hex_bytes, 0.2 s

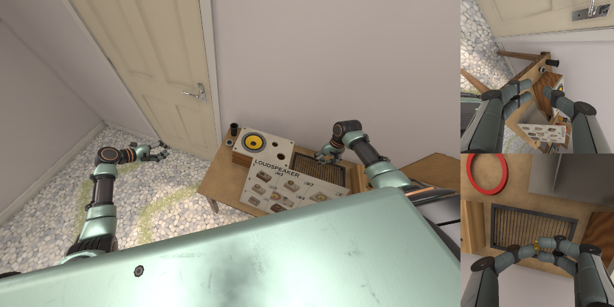R 482 702 363, 10 99 -11, -98 12 14, 2, tips 0 -11 129, 12 9 131, -12 7 130. L -316 638 399, 57 61 54, 44 -79 43, 17, tips 0 17 145, 12 -16 147, -12 -17 147. Base. Camera 1670, 0 86 51, 100 0 0

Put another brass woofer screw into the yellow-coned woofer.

74EA2171C8417B5678FFF800800800800800800800800800800800800800800800DEE800800800800800800800800800800800800
